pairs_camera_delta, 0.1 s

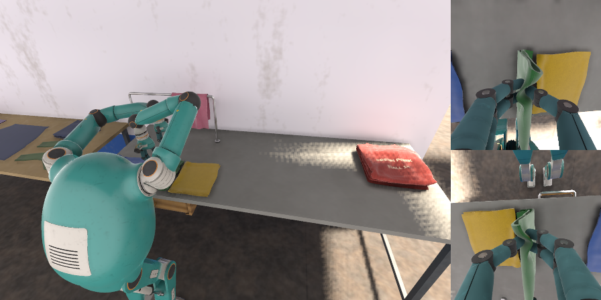R -372 63 1229, 20 84 51, -95 4 31, 0, tips 0 -10 143, 12 7 146, -12 7 146. L -332 -34 1371, 21 84 51, 95 -4 -32, 0, tips 0 8 143, 12 -9 146, -12 -9 146. Base. Camera 1683, -6 -83 -55

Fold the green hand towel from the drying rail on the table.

R: position x=-22 y=+14 z=+16 rotation rx=-0.5 ry=+1.6 rz=-2.5 grip=-1 thumb thumb_x=+0 thumb_y=+7 thumb_z=-3 index index_x=+0 index_y=-8 index_z=-3 middle middle_x=+0 middle_y=-8 middle_z=-3 | L: position x=-22 y=+14 z=+17 rotation rx=-0.5 ry=+1.6 rz=-2.5 thumb thumb_x=+0 thumb_y=-6 thumb_z=-3 index index_x=+0 index_y=+8 index_z=-3 middle middle_x=+0 middle_y=+8 middle_z=-4 | base forward=+0 left=+0 turn_left=+0.0
